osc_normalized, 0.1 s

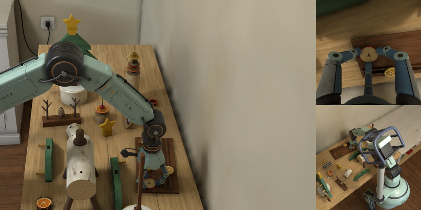R 560 -14 23, 1 0 -100, 70 72 0, 42, tips 0 -28 146, 26 15 146, -25 15 146. Base. Camera 312 -1148 1147, 18 80 -57, 98 -16 8

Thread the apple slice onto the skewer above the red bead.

[0.000, 0.000, 0.000, 0.000, 0.000, 0.000, 0.70, 0.000, 0.000, 0.000, 0.000, 0.000, 0.000, 0.000, 0.000, 0.000, 0.000, 0.000, 0.000]
